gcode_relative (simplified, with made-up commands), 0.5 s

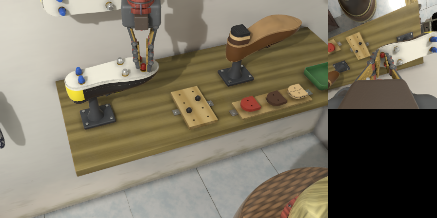R 620 98 195, 0 0 -100, 41 91 0, 15. Camera -60 391 787, 61 -32 -72, -45 -89 1

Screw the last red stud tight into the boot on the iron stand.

G91 G1 X-0.6 Y0.1 Z0.0 A-0.1 B0.0 C-35.0 S10.9
